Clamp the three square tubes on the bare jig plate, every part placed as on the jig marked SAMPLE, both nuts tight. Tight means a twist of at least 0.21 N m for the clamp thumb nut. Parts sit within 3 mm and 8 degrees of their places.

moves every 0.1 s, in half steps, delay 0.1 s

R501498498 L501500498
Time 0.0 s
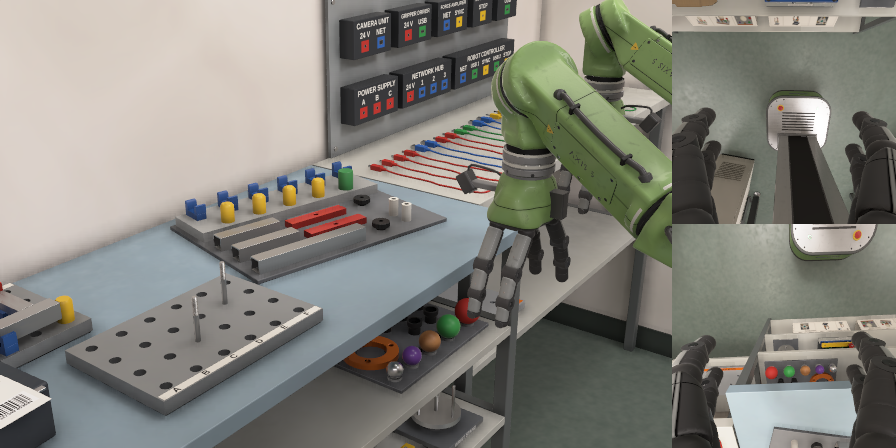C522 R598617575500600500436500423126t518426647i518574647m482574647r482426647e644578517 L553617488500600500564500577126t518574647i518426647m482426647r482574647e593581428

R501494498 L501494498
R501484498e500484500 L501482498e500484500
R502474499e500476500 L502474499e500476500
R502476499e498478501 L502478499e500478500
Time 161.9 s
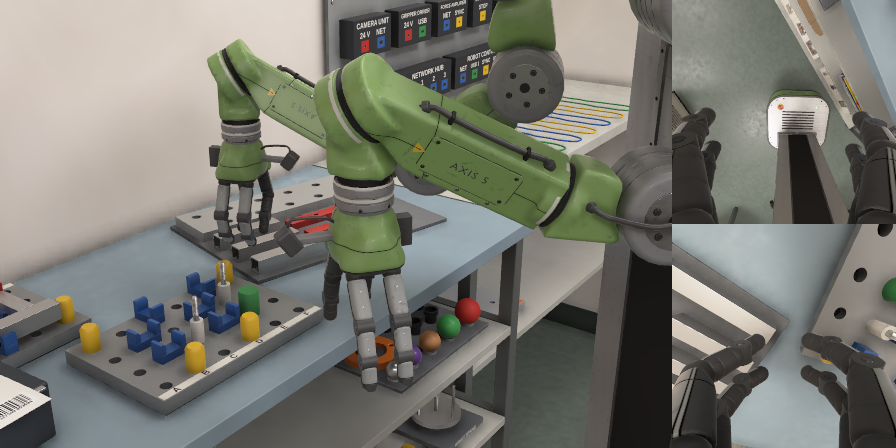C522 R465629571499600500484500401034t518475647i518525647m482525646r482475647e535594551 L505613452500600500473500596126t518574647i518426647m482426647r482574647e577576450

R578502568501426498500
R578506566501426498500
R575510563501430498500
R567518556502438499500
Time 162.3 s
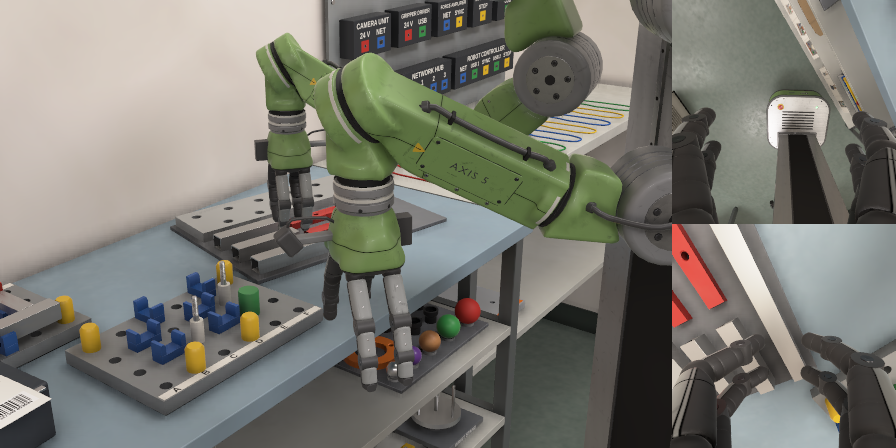C522 R482630585500600500537500407034t518475647i518525647m482525646r482475647e546591550 L505613452500600500473500596126t518574647i518426647m482426647r482574647e577576450

R556526547500448500500
R537532529500466500500
R519532516502484499500
R508522506502494499500
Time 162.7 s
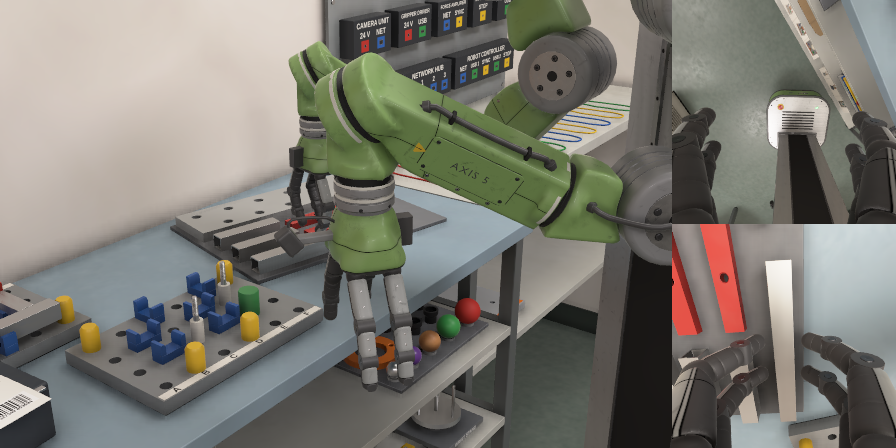C522 R490637592500600499560500420034t518475647i518525647m482525646r482475647e551593549 L505613452500600500473500596126t518574647i518426647m482426647r482574647e577576450

hold
hold
hold
R503506497502500499500
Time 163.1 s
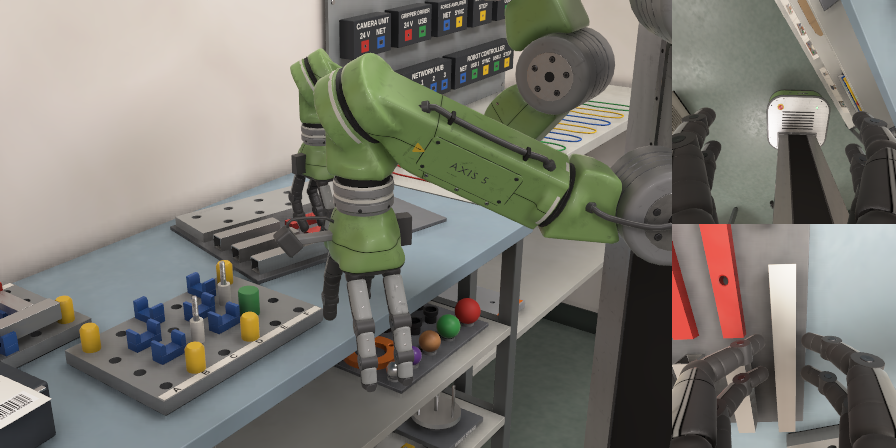C522 R490638592500600500561500421034t518475647i518525647m482525646r482475647e551593548 L505613452500600500473500596126t518574647i518426647m482426647r482574647e577576450

R503514497
R502518499
R500516500
R502514499
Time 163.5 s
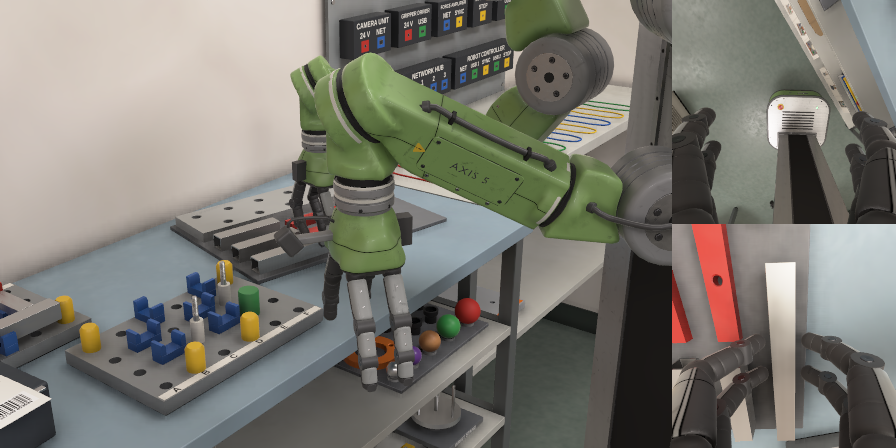C522 R490641592500600501561500421034t518475647i518525647m482525646r482475647e552595548 L505613452500600500473500596126t518574647i518426647m482426647r482574647e577576450

R502510499
R502504499
hold
hold
hold
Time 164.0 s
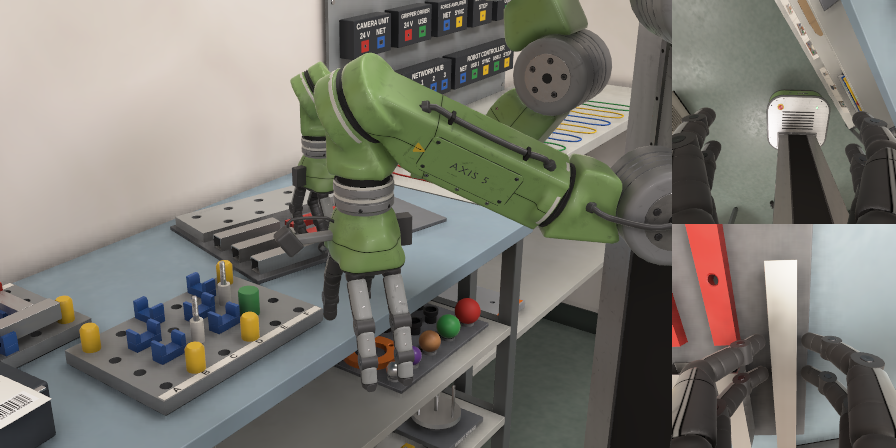C522 R490643592500600501561500421034t518475647i518525647m482525646r482475647e552596548 L505613452500600500473500596126t518574647i518426647m482426647r482574647e577576450

Rt500506500i500494500m500495500r500505500
hold
Rt500506500i500494500r500505500
Rt500506500i500494500m500495500r500505500
Rt500501500i500494500m500495500r500505500
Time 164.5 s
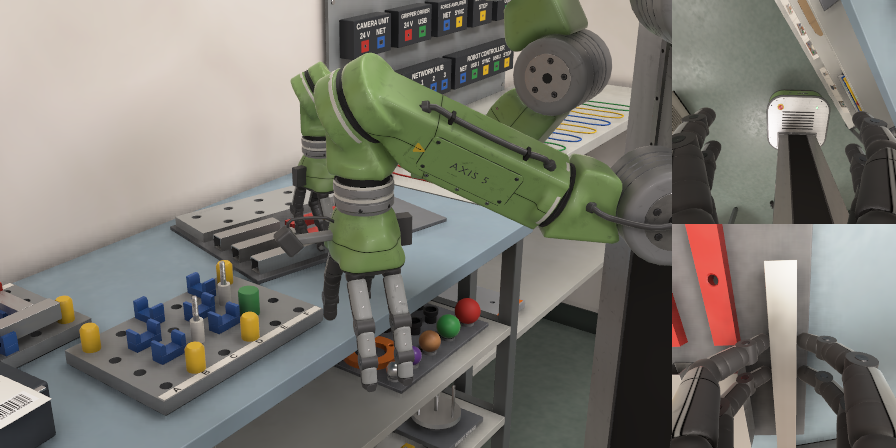C522 R490643592500600501561500421023t518480647i518520647m482520646r482480647e552595548 L505613452500600500473500596126t518574647i518426647m482426647r482574647e577576450

Ri500499499r500501500
Rt500514495i500481492m500484494r500517493
Rt500527487i500465481m500468483r500534482
Rt500535480i500455470m500457472r500545470
Ri500455470r500544471
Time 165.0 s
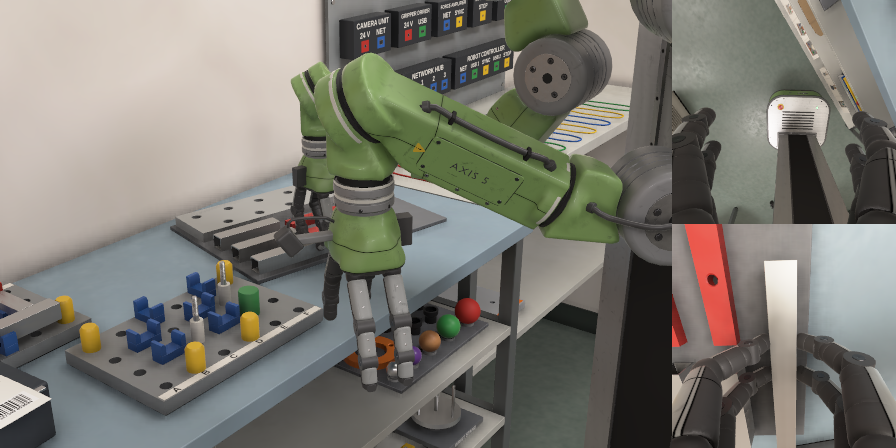C522 R490643592500600501561500421019t518483647i518517647m482517646r482483646e552596548 L505613452500600500473500596126t518574647i518426647m482426647r482574647e577576450

R502490499t500532481r500543472
R499478498m500457472r500542473
R495464495
R487454489500498500500
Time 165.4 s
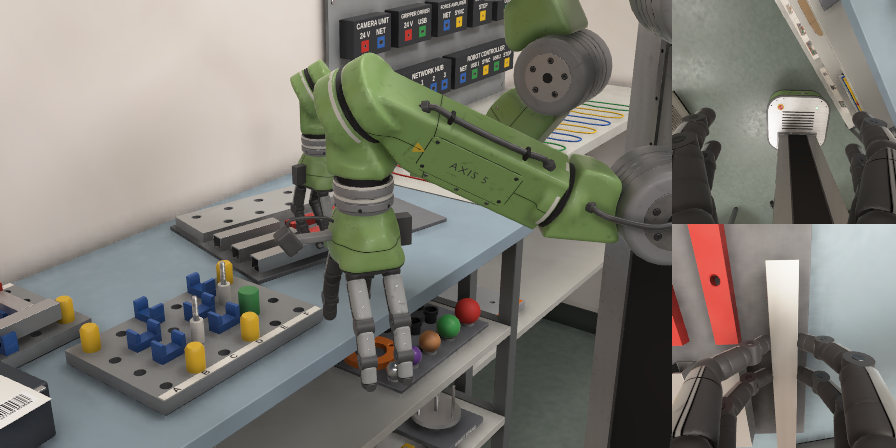C522 R490640592500600501561500421018t518484646i518518646m482517646r482483646e551594548 L505613452500600500473500596126t518574647i518426647m482426647r482574647e577576450

R473448478
R456450468500496500500
R441458458498494501500
R430464449498492501500
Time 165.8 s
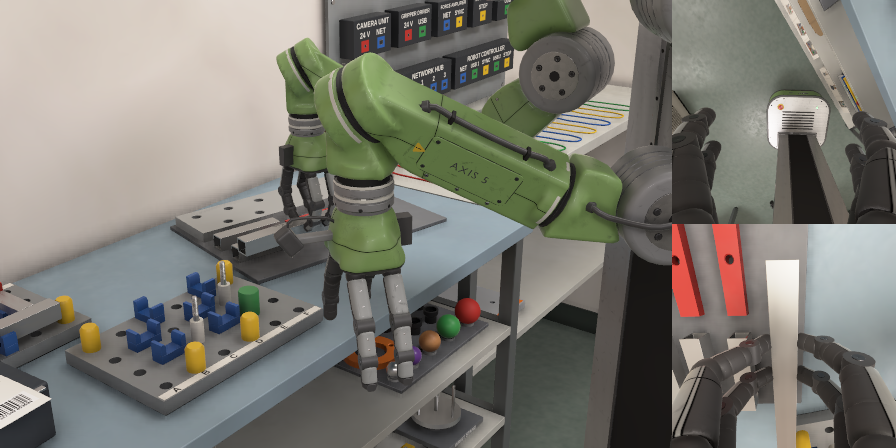C522 R482631587501600501563500422018t518484646i518518646m482517646r482483646e545590551 L505613452500600500473500596126t518574647i518426647m482426647r482574647e577576450

R423470438498490501500
R419476431499490502500
R419480424499490502500
R426486419501490502500
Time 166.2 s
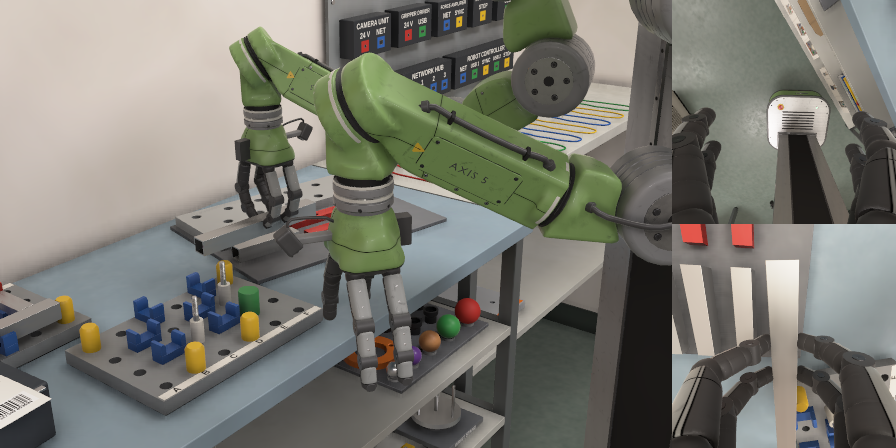C522 R465625573501600501568500427018t518484646i518518646m482517646r482483646e533586551 L505613452500600500473500596126t518574647i518426647m482426647r482574647e577576450

R431488413501490502500
R434492410499490502500
R440494410497490503500
R447496411499492502500
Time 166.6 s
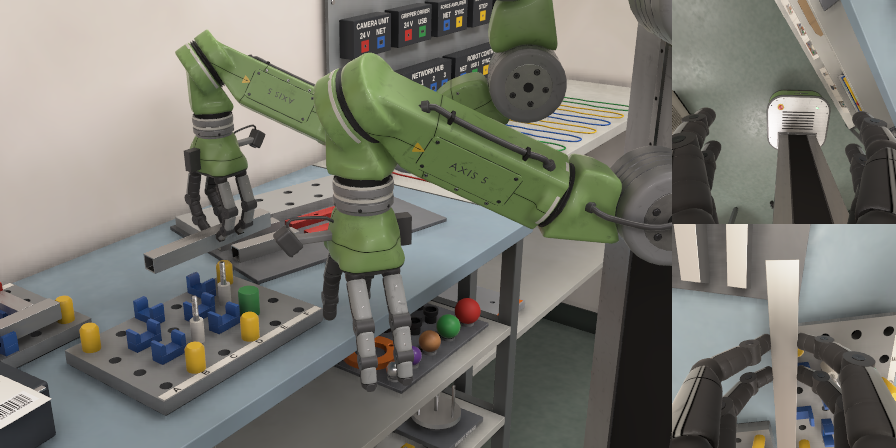C522 R450624555501600501574500432018t518484646i518518646m482517646r482483646e521585547 L505613452500600500473500596126t518574647i518426647m482426647r482574647e578576450

R455500417499492502500
R462506428499492502500
R473512445
R484520465499496502500
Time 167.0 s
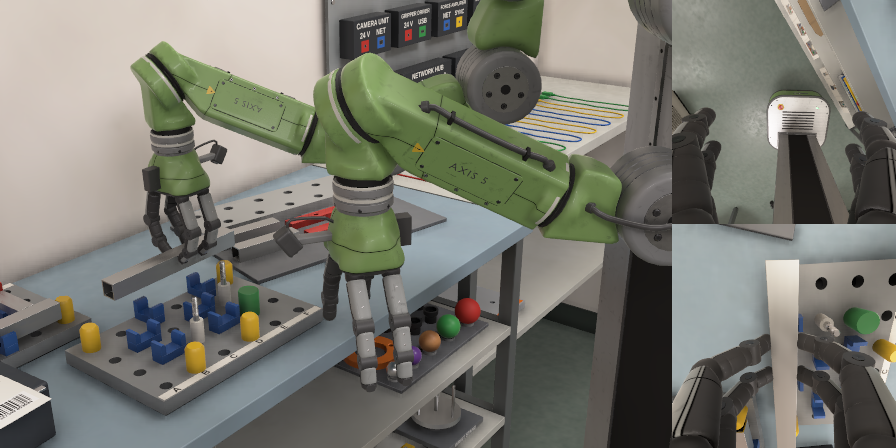C522 R439625538501600501577500437018t518484646i518518646m482517646r482483646e512584542 L505613452500600500473500596126t518574647i518426647m482426647r482574647e578576450

R493520483
hold
hold
hold
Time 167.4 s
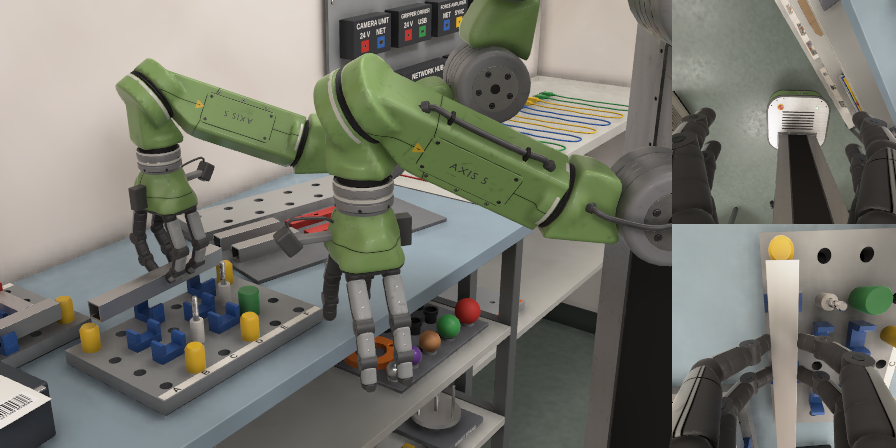C522 R438629535501600501578500438018t518484646i518518646m482517646r482483646e512586541 L505613452500600500473500596126t518574647i518426647m482426647r482574647e578576450

R502496499499500502500
hold
Rt500531483m500457471
R504500501
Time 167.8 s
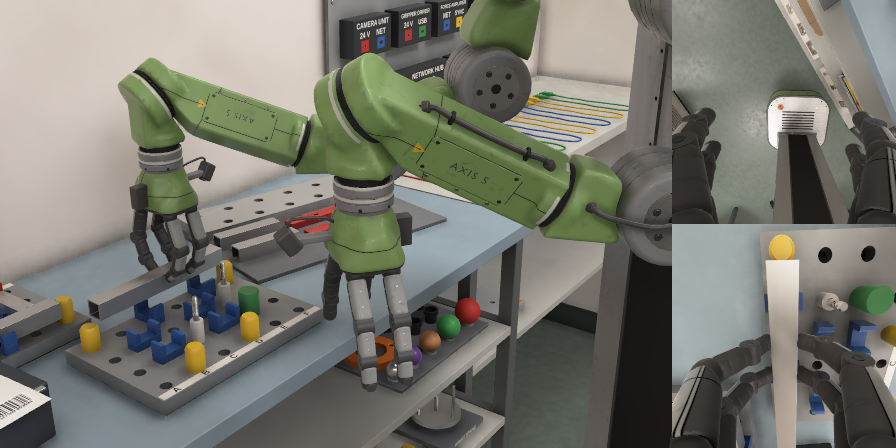C522 R438629535500600501578500438018t518484646i518518646m482517646r482483646e512586541 L505613452500600500473500596126t518574647i518426647m482426647r482574647e578576450

R502504501
R502506501
R502506499
R502510499
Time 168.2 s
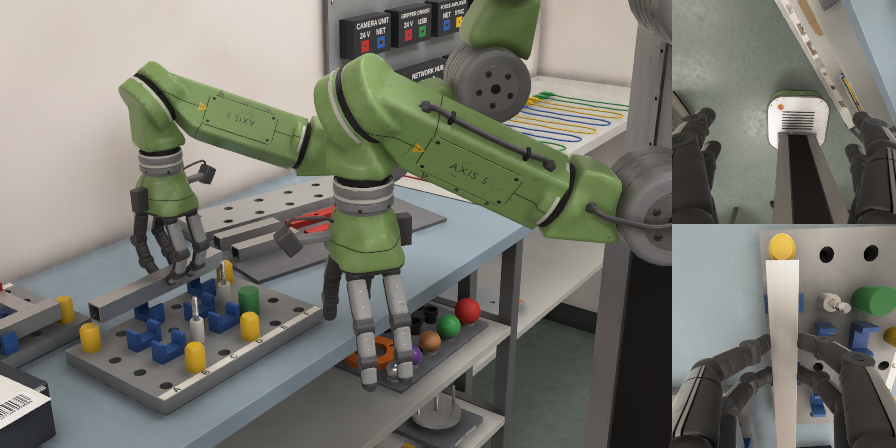C522 R438631535500600501578500438018t518484646i518518646m482517646r482483646e512587541 L505613452500600500473500596126t518574647i518426647m482426647r482574647e578576450

R502516499
R502518499
R502518501
R502512499
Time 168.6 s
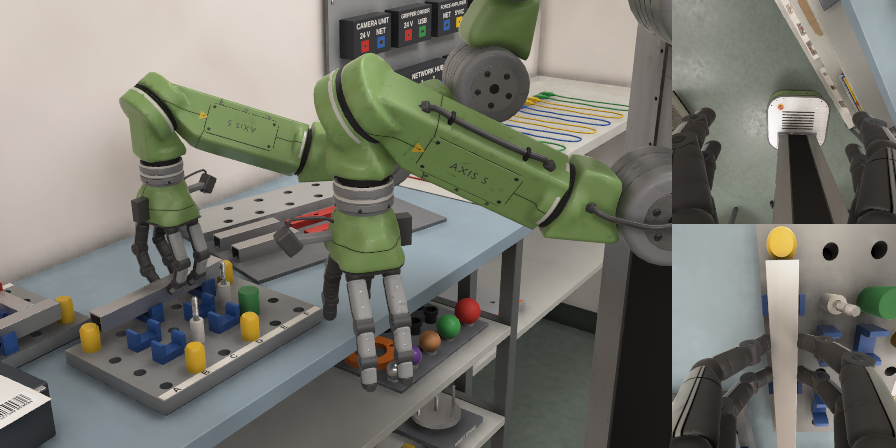C522 R438635535500600501578500438018t518484646i518518646m482517646r482483646e513589541 L505613452500600500473500596126t518574647i518426647m482426647r482574647e578576450

hold
R502498499
hold
hold
R502500499500500500500t500517493i500474488m500475488r500524489
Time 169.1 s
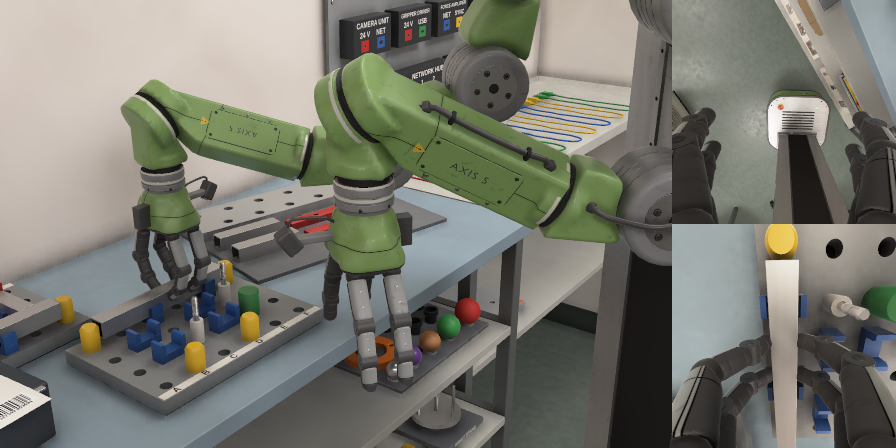C522 R438636535500600500578500438018t518484646i518517646m482517646r482483646e513589542 L505613452500600500473500596126t518574647i518426647m482426647r482574647e578576450

Rt500499500i500499500m500499500r500501500
Ri500501500m500501500r500499500
Rt500499500i500501500m500501500r500499500
Rt500499500i500501500m500501500r500499500
Rt500498500i500502500m500502500r500498500
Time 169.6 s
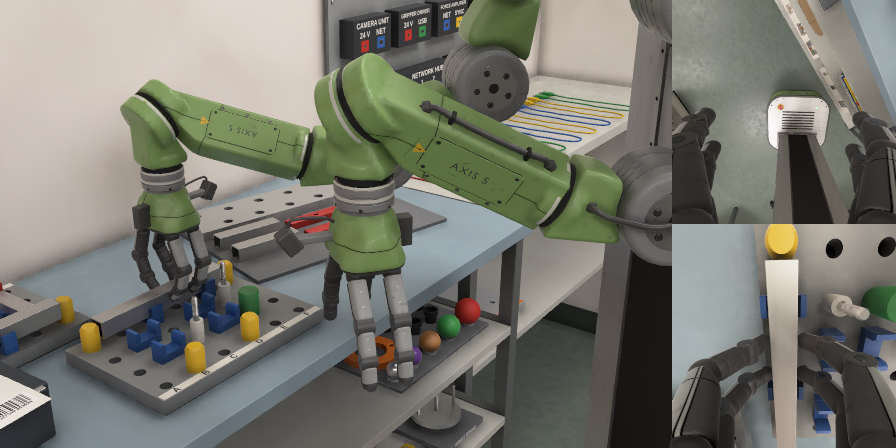C522 R438636535500600500578500438023t518481647i518520647m482520646r482481646e513589542 L505613452500600500473500596126t518574647i518426647m482426647r482574647e578576450

Rt500494500i500506500m500506500r500494500
hold
Ri500504500m500503500r500496500
Ri500501500m500501500
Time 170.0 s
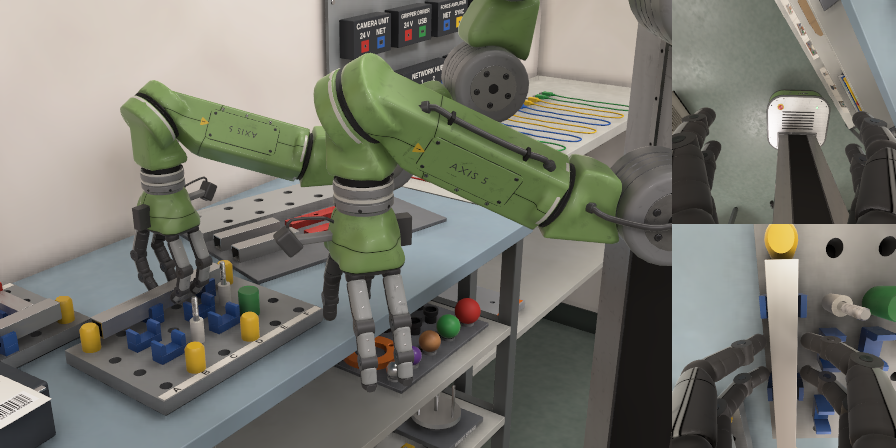C522 R438636535500600500578500438034t518475647i518525647m482525647r482475646e513589542 L505613452500600500473500596126t518574647i518426647m482426647r482574647e578576450

R502492501
R502478501
R506468509
R513466525500502500500
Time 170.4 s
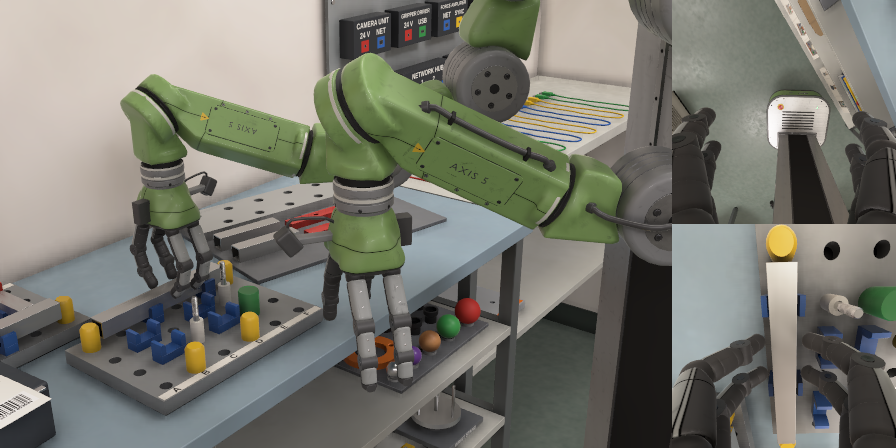C522 R438633535500600500578500438035t518475647i518525647m482525647r482475646e513588542 L505613452500600500473500596126t518574647i518426647m482426647r482574647e578576450

R521472546500506500500
R530482564499508498500
R536490579499510498500
R540496593500512500500
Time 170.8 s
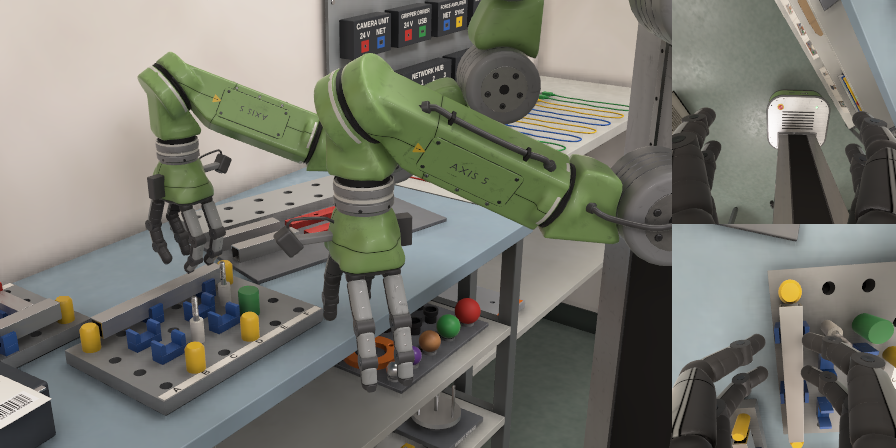C522 R444628548500600500575500433035t518475647i518525647m482525647r482475646e518588547 L505613452500600500473500596126t518574647i518426647m482426647r482574647e578576450

R544500600502514499500
R547500605501514498500
R547502605501514498500
R546508600500512500500
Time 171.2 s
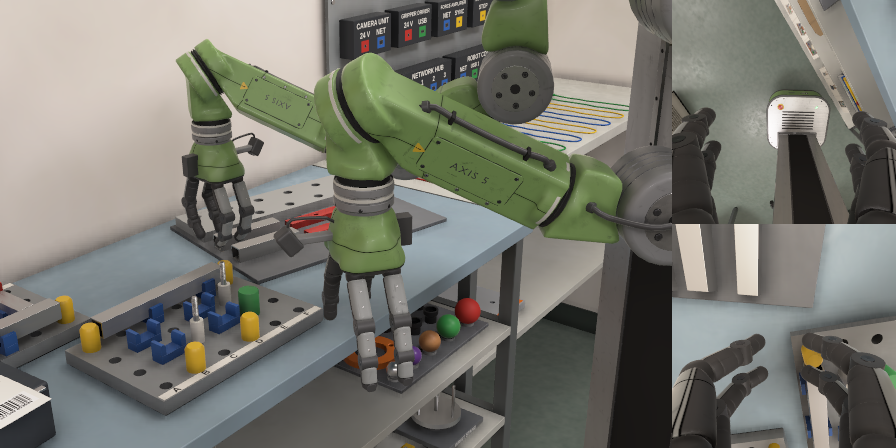C522 R453629571500600500567500426035t518475647i518525647m482525647r482475646e525589553 L505613452500600500473500596126t518574647i518426647m482426647r482574647e577576450

R541516588500512500500
R535524575502510499500
R525530553502506499500
R514534529502504499500
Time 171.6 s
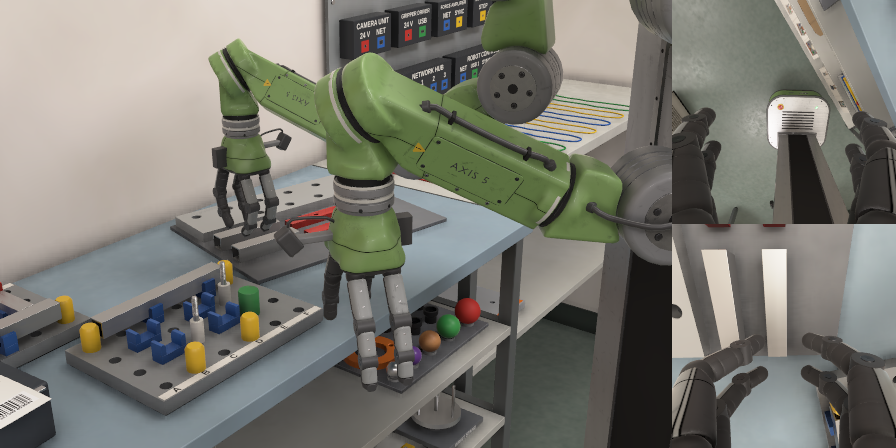C522 R461634587500600499562499422035t518475647i518525647m482525647r482475646e529591557 L505613452500600500473500596126t518574647i518426647m482426647r482574647e577576450

R508528512
hold
R502500499
hold
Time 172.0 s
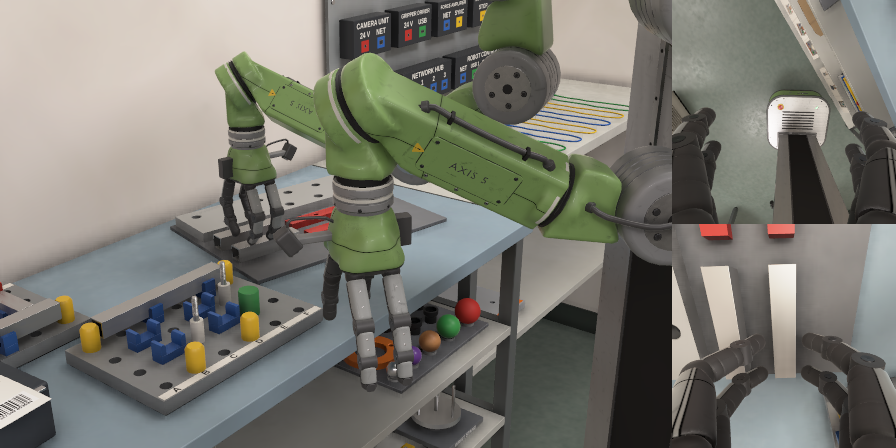C522 R461638589500600500561500421035t518475647i518525647m482525647r482475646e529593557 L505613452500600500473500596126t518574647i518426647m482426647r482574647e577576450

hold
R503506497
R503514497
R501518498
R502518499
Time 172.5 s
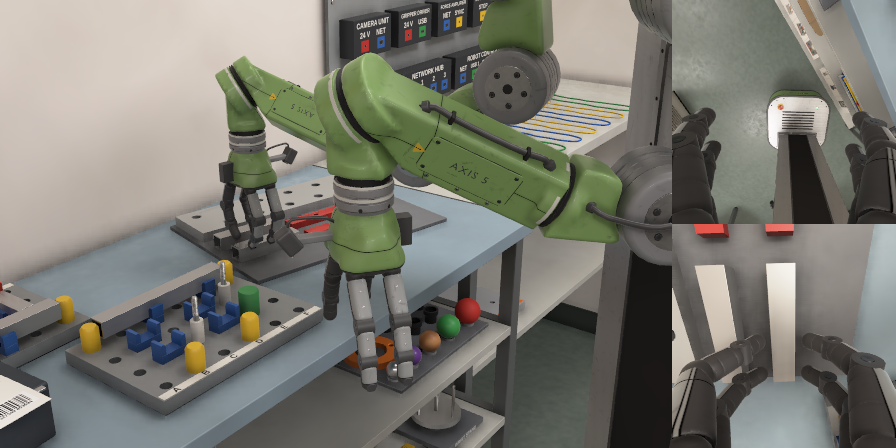C522 R461640588500600500561500421035t518475647i518525647m482525647r482475646e530594557 L505613452500600500473500596126t518574647i518426647m482426647r482574647e577576450

R502514499
R502508499
R502504499
hold
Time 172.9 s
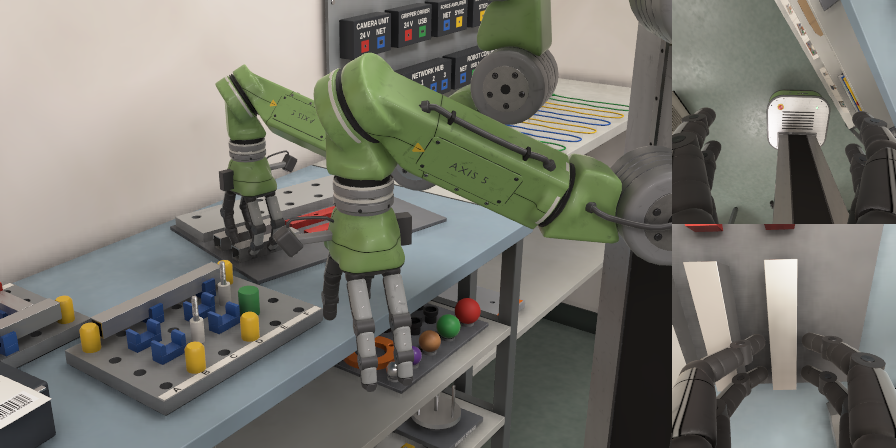C522 R461643588500600500561500421035t518475647i518525647m482525647r482475646e530595557 L505613452500600500473500596126t518574647i518426647m482426647r482574647e577576450

hold
Rt500503500i500496499m500497500r500503500
Rt500505500i500494499m500495500r500505500
Rt500505500i500494500
Rt500505500i500495500m500495500r500505500
Rt500505500i500496500m500495500r500505500
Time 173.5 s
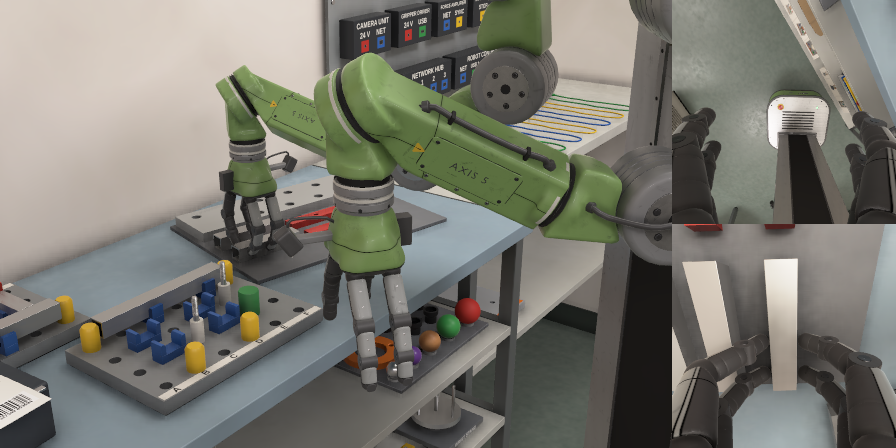C522 R461643588500600500561500421025t518480647i518520647m482521647r482479646e530595557 L505613452500600500473500596126t518574647i518426647m482426647r482574647e577576450

Rt500502500i500495500m500495500r500505500
Rt500506498i500491497m500492497r500508497
Rt500518492i500473488m500474488r500525488
Rt500529484i500460475m500460476r500540476
Rt500532482i500456471m500457472r500543472
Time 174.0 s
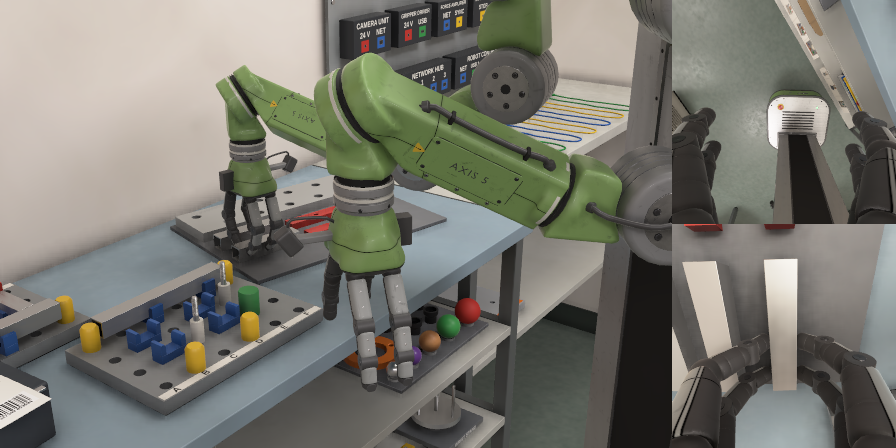C522 R461643588500600500561500421019t518483646i518517646m482517646r482483646e530595557 L505613452500600500473500596126t518574647i518426647m482426647r482574647e577576450

R502494499
R501482498
R501468496
R499454490500494500500
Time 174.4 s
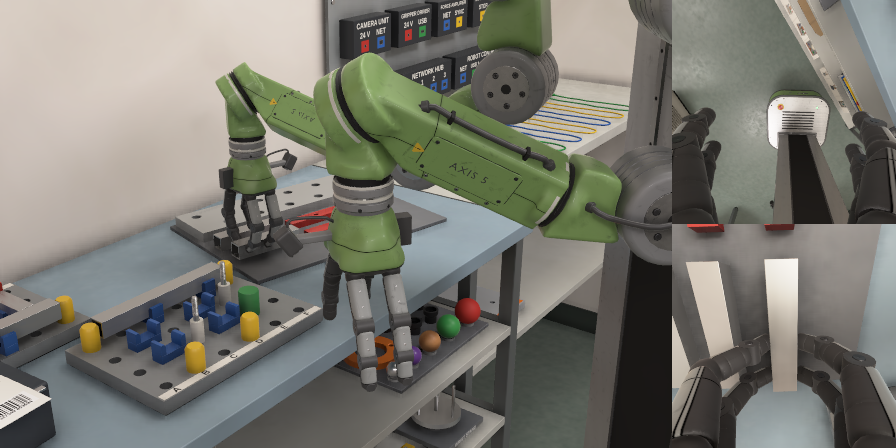C522 R461640588500600500561500421018t518483646i518517646m482517646r482483646e530594557 L505613452500600500473500596126t518574647i518426647m482426647r482574647e577576450

R499444480500488500500
R496438462500478500500
R491438442500468500500
R485444421502456499500
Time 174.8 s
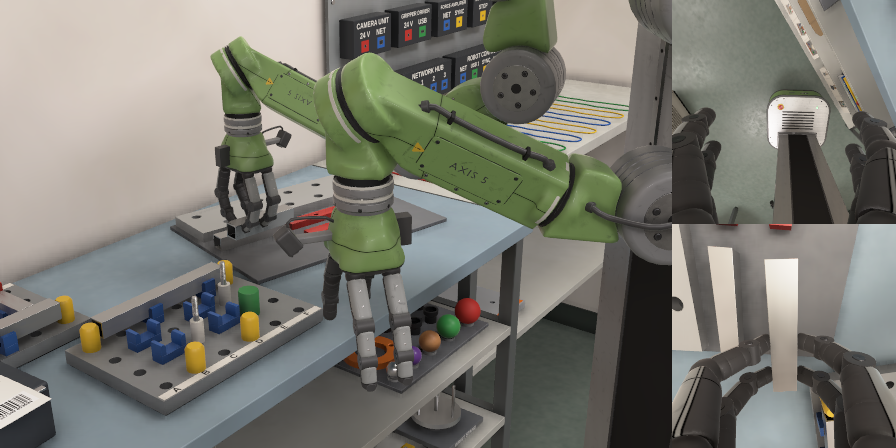C522 R459628581500600500573500432018t518483646i518517646m482517646r482483646e529588555 L505613452500600500473500596126t518574647i518426647m482426647r482574647e577576450

R482452403499444498500
R481462393499438498500
R480470387500434500500
R477478386498432501500
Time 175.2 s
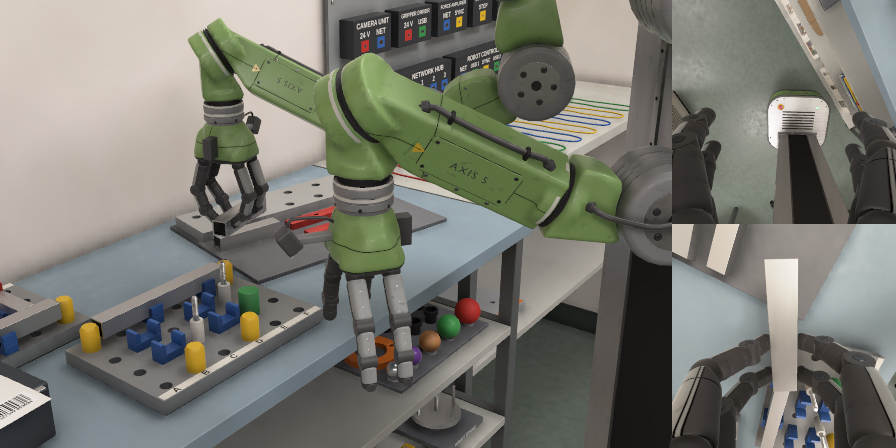C522 R455620558500600501595500470018t518483646i518517646m482517646r482483646e527582549 L505613452500600500473500596126t518574647i518426647m482426647r482574647e577576450

R477484384498432501500
R477488384498432501500
R479492383498432501500
R479496383498432501500
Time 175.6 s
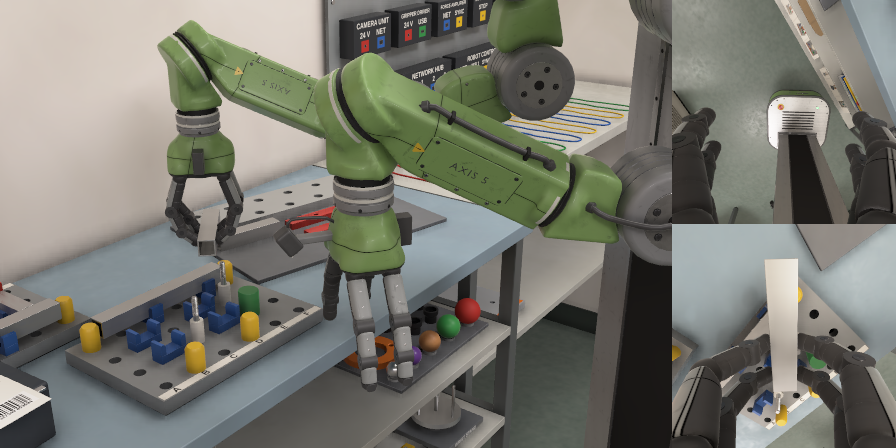C522 R449617534500600501598500520018t518483646i518517646m482517646r482483646e522578542 L505613452500600500473500596126t518574647i518426647m482426647r482574647e577576450

R479502383498434501500
R478508388499436502500
R480514396499438502500
R485526413499448502500
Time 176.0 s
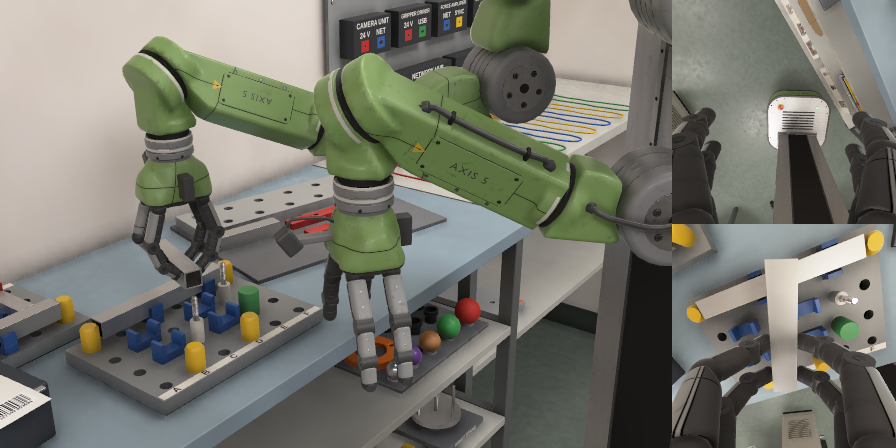C522 R444620510501600501577499564018t518483646i518517646m482517646r482483645e515576532 L505613452500600500473500596126t518574647i518426647m482426647r482574647e578576450

R488536433499460502500
R493540460498476501500
R497536482498490501500
R499522496499498502500
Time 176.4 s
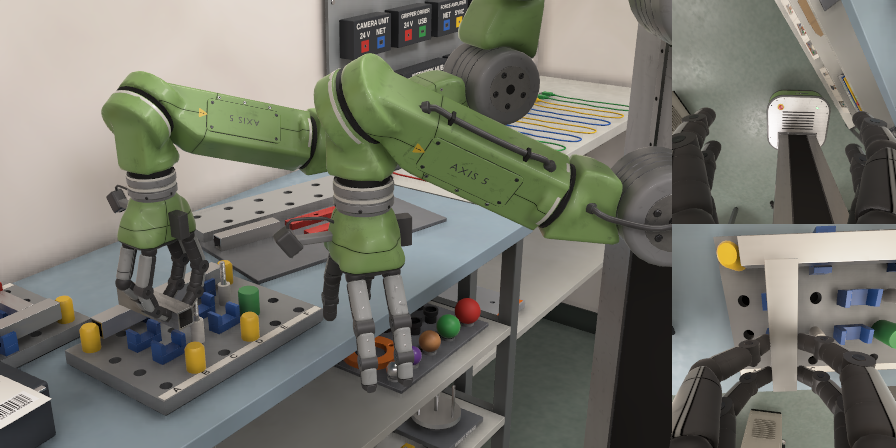C522 R442628499501600501563499578018t518483646i518517646m482517646r482483645e512578528 L505613452500600500473500596126t518574647i518426647m482426647r482574647e578576450

hold
hold
R502500501
hold
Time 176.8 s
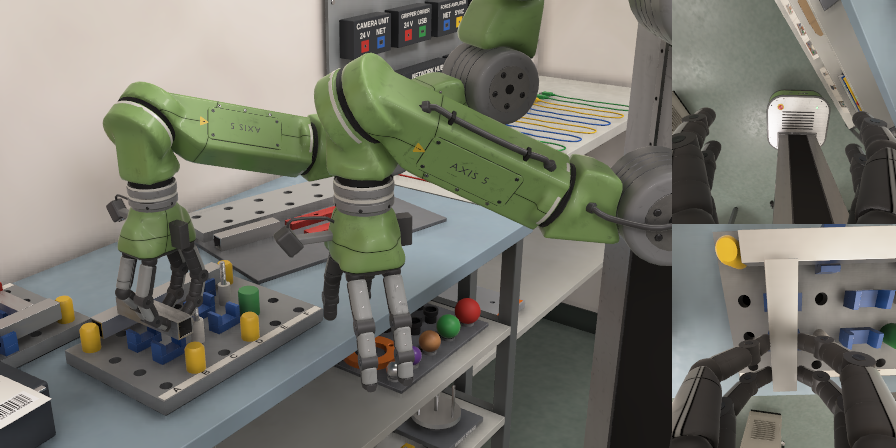C522 R442629499500600500563500578018t518483646i518517646m482517646r482483645e513579528 L505613452500600500473500596126t518574647i518426647m482426647r482574647e578576450

R502502499
R502506499
R502508501
R502510501
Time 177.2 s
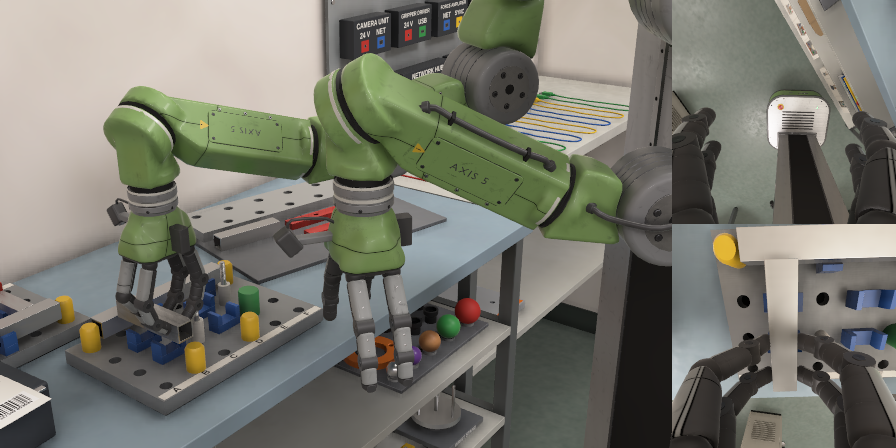C522 R442631499500600500563500578018t518483646i518517646m482517646r482483645e513580528 L505613452500600500473500596126t518574647i518426647m482426647r482574647e578576450

R502516501
R502520501
R502520499
R502518499
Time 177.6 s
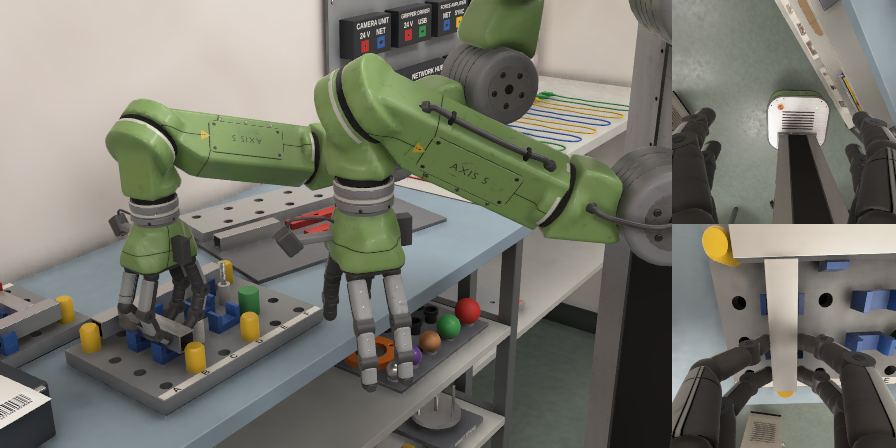C522 R442635499500600500563500578018t518483646i518517646m482517646r482483645e513582528 L505613452500600500473500596126t518574647i518426647m482426647r482574647e578576450

hold
R502500501
R502500501
hold
Rt500524488i500465480m500466481r500533482
Rt500508497i500487496m500487496r500512496
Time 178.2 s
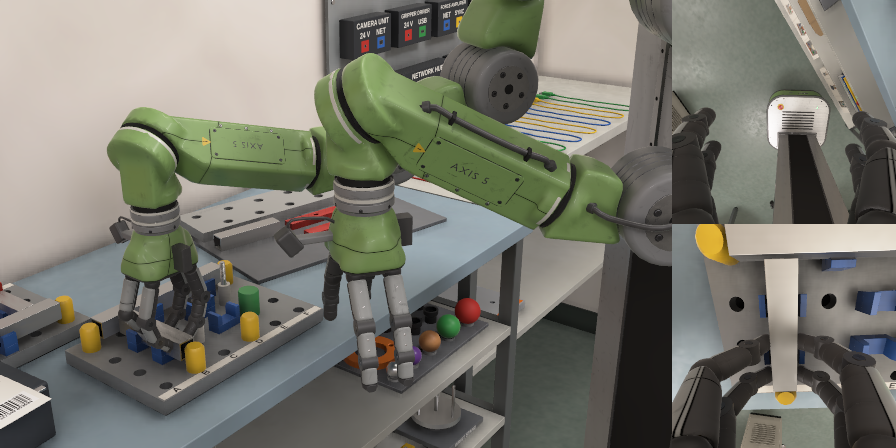C522 R442636499500600501563500578020t518482646i518518646m482518646r482482646e513582528 L505613452500600500473500596126t518574647i518426647m482426647r482574647e578576450

Rt500499500i500500501m500500501r500500501
Rt500499500i500501500m500501500r500499500
R502502501t500499500i500501500m500502500r500499500
Rt500499499i500502499m500502499r500499499
Rt500496500i500505500m500505500r500496500
Rt500494500i500506500r500494500
